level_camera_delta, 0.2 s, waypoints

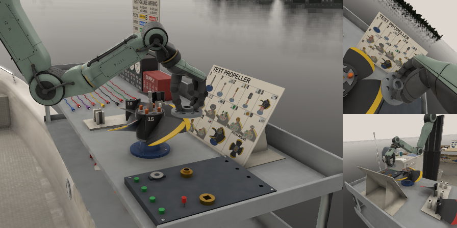R 57 371 1155, 1 100 0, 89 -1 45, 34, tips 20 28 149, 31 81 150, 8 81 151, -13 51 71. Base. Camera 1466, 0 33 94, 100 -1 0

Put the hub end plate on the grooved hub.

R440450560501503501486t501521495i499490498m500489496r500500499 B500500500
